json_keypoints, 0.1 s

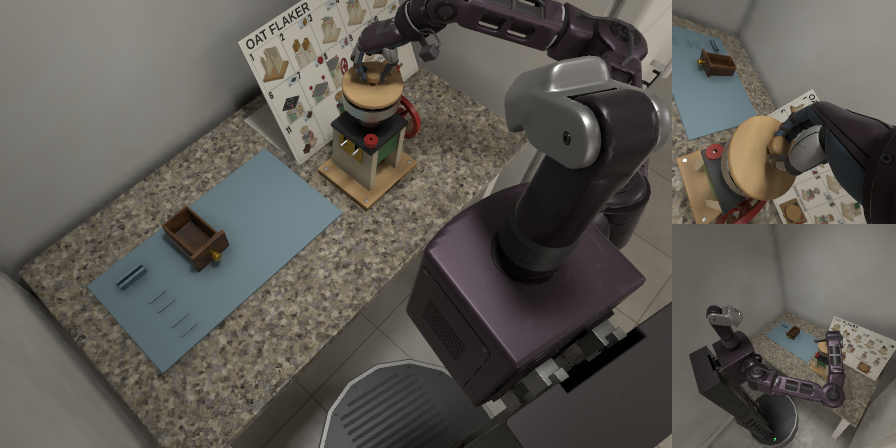R 520 -146 291, 2 0 -100, 71 70 2, 20, tips 13 23 104, 20 56 105, 5 55 105, -8 36 47, -18 35 43. Base. Camera -59 289 1001, 42 -26 -87, -52 -85 0
{"arm": {"points": [516.7, -146.3, 410.8, 505.4, -160.0, 290.5, 533.8, -131.9, 291.2], "thumb": [12.7, 23.0, 104.2], "index": [20.4, 55.7, 105.0], "middle": [4.7, 55.1, 105.0], "ring": [-8.4, 36.4, 46.9], "little": [-18.2, 34.7, 42.8]}, "base": [0.0, 0.0, 0.000]}

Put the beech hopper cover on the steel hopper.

{"arm": {"points": [514.9, -147.2, 405.2, 510.0, -154.9, 284.9, 527.8, -137.2, 285.7], "thumb": [13.6, 39.3, 99.4], "index": [18.6, 46.7, 102.0], "middle": [4.4, 47.4, 102.2], "ring": [-8.5, 36.6, 46.8], "little": [-17.7, 34.0, 43.7]}}
